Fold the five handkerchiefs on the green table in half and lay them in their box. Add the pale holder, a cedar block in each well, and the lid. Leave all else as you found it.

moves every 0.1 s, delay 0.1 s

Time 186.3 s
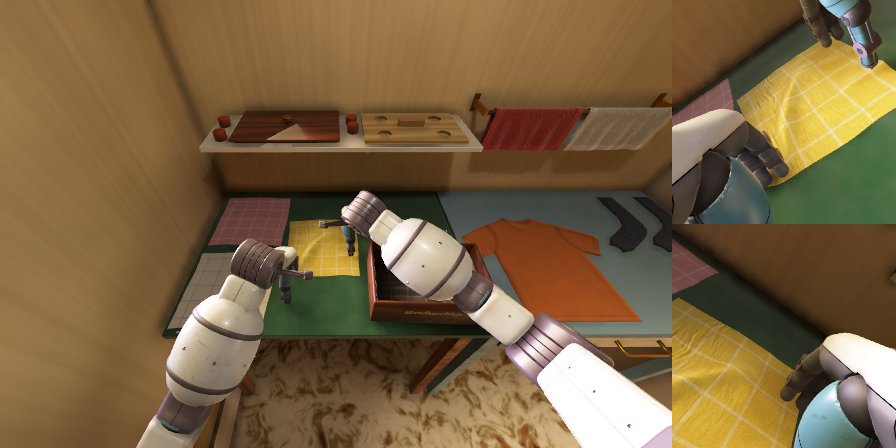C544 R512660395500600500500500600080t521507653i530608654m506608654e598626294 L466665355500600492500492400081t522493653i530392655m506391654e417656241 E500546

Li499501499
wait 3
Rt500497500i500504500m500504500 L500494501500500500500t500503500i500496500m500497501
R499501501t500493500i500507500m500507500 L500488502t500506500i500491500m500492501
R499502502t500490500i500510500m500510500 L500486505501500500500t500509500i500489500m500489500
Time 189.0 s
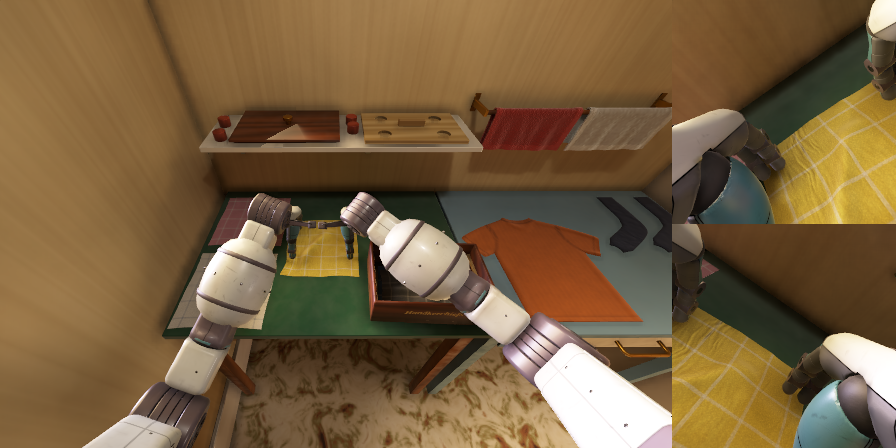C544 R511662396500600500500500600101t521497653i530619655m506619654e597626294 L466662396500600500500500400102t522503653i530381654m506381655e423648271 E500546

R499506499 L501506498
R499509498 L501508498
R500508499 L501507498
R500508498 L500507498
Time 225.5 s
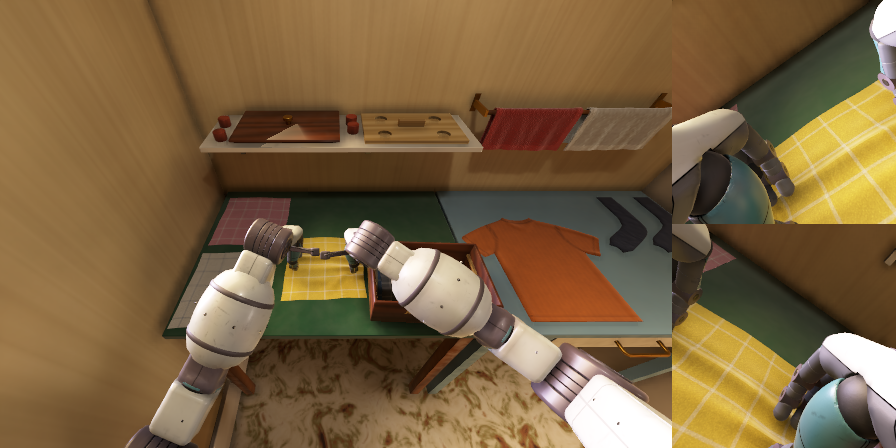C544 R513663373500600501500499600026t521535653i530581655m506582655e607631281 L469663375500600501500501400027t521466653i530419655m506418655e421654254 E500546

R500502500501500500500 L500503500501500500500
R500504500 L500505500
R500506499 L500506499
R500505500501500500500 L500505499501500500500
R499505499 L500506499
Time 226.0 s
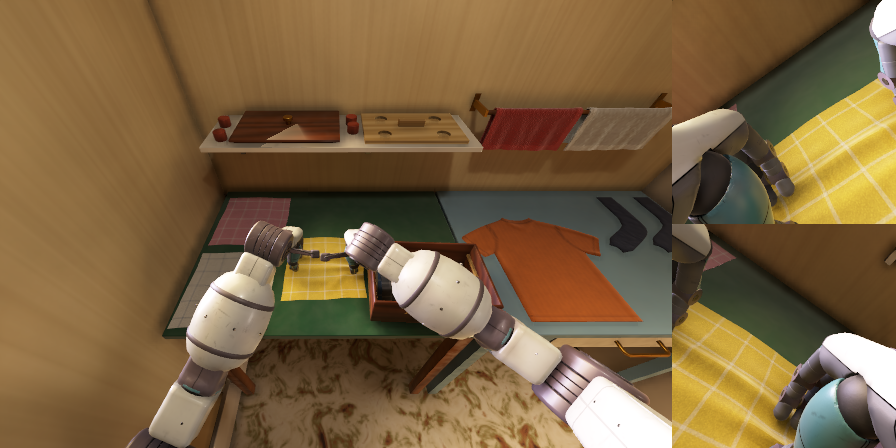C544 R513664373500600502500498600026t521535653i530582655m506582655e607631280 L469664375500600502500502400027t521466653i530419655m506418655e421654253 E500546

R500505499 L500505500
L500503500
hold
Rt500499500
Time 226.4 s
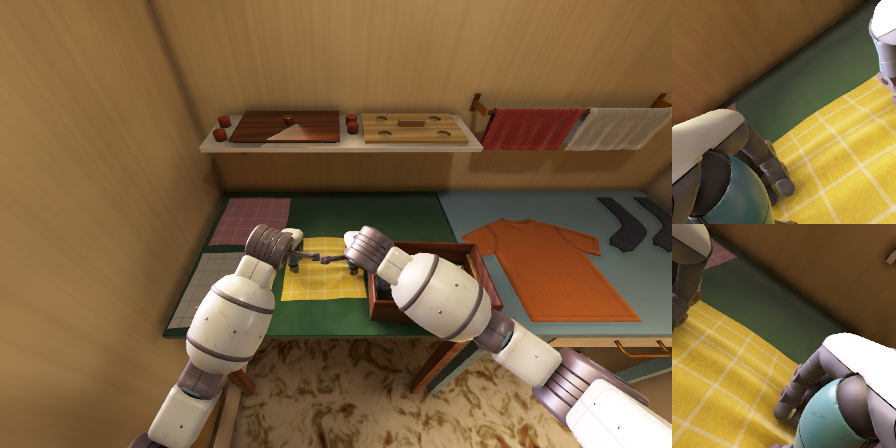C544 R513666373500600502500498600026t521535653i530582655m506582655e607632280 L469666375500600502500502400027t521466653i530419655m506418655e421655252 E500546

Lt500501500
hold
Rt500501500i500498500m500499500 Lt500499500i500501500m500501500
Rt500505499i500496499m500498499 Lt500496499i500504499m500502499
hold
Lt500496499
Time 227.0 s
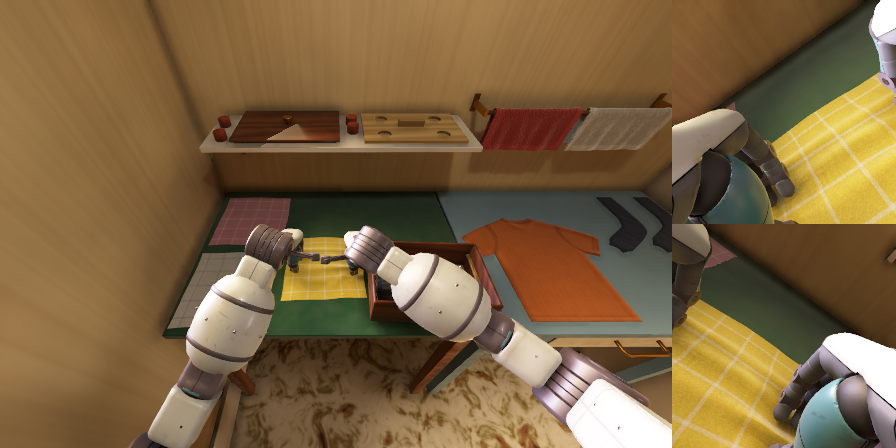C544 R513666373500600502500498600022t522537653i530579654m506581654e607632280 L469666375500600502500502400024t521464653i530421654m506420654e421655252 E500546

R500501501
L500501501
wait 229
Rt500504499i500497499m500498500 Lt501494499i500503499m500502500
Rt501510497i500494498m500496499 Lt501488497i500507498m500504499
Rt501513497i500492498m500496499 Lt502484495i500510497m501505498
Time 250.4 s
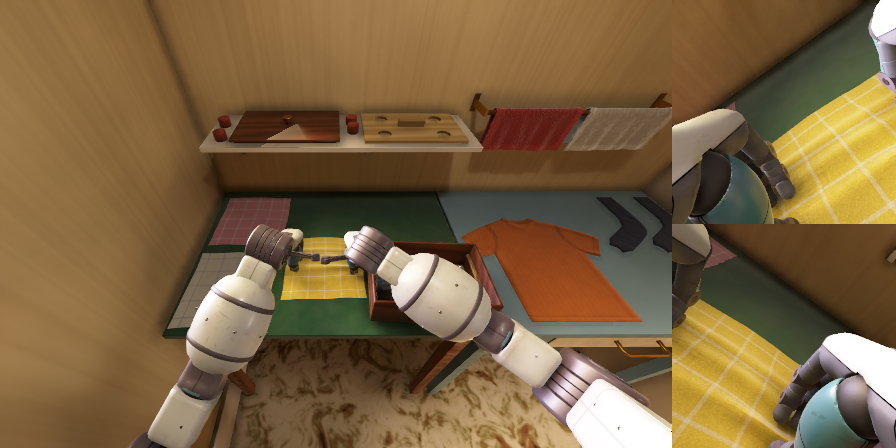C544 R513666373500600502500498600018t522540652i530577654m506580654e607632280 L469666375500600502500502400019t522461652i530423654m506421654e421655252 E500546

Rt501509498m500497499 Lt501489497i500507498
Rt501506498i500496499m500497499 Lt501491497i500506498m500504499
Rt499488504i500507503m500501502 Lt500496499i500503499
Rt499493503i500505502m500502501 Lt500497500i500503500
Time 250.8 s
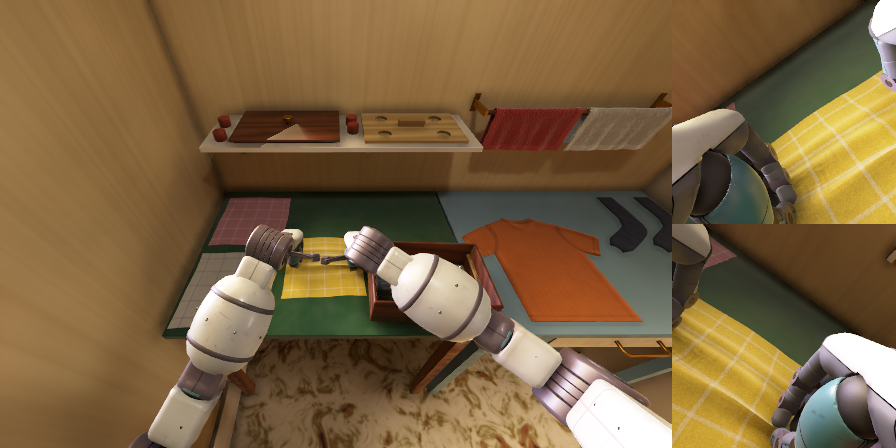C544 R513666373500600502500498600001t523551649i530570652m506575653e607632279 L469666375500600502500502400000t523447648i530431651m506426652e421655252 E500546

Rt499490503i500506502m500502501 Lt500500501i500502501m500501501
Rt499497501i500500501m500499500 Lt500498500i500503500m500501501
Rt500501500i500499500m500499500 Lt500499500m500502500
Rt501508498i500495498m500497499 Lt500497500i500504499m500502500
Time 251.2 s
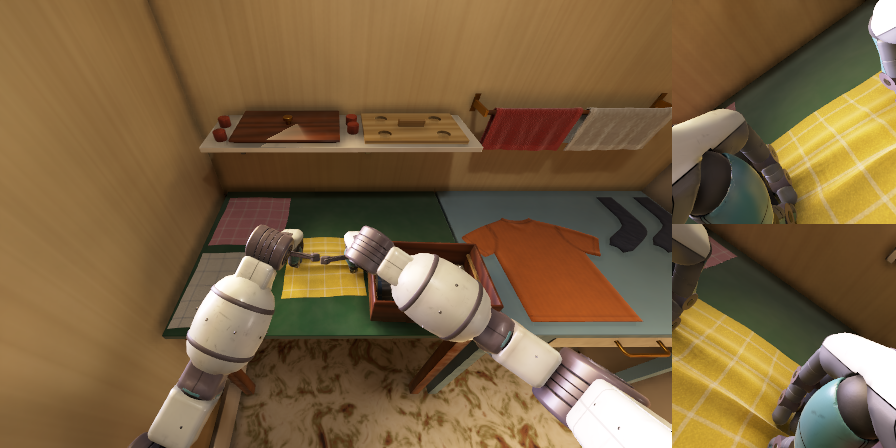C544 R513666373500600502500498600013t522543652i530576654m506577654e607632279 L469666375500600502500502400000t523448649i530432653m506428653e421655252 E500546

Rt502517495i500489496m500495498 Lt500498500i500503499
Rt502522492i500486495m500493497 Lt501492498i499507498m500503500
Lt499508503i500495502m500497502
Rm500496499 Lt499507502i500496501m500497501
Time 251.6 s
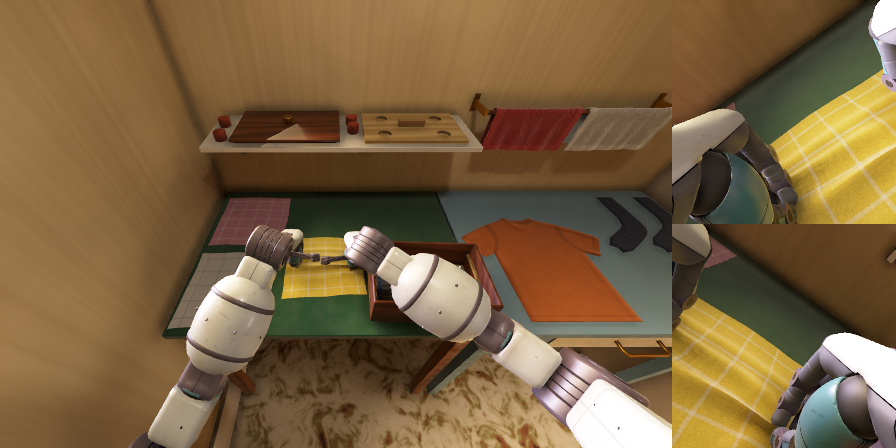C544 R513666373500600502500498600000t523552650i530570652m506572652e607632279 L469666375500600502500502400000t523447650i530432653m506430653e421655252 E500546

Ri499489496 Lt500498500i500502499m500500501
Rt502514495 Lt501487496i500509497m500505498
Ri499488496m500498500 Lt502479492i500513495m500508497
Li500511496
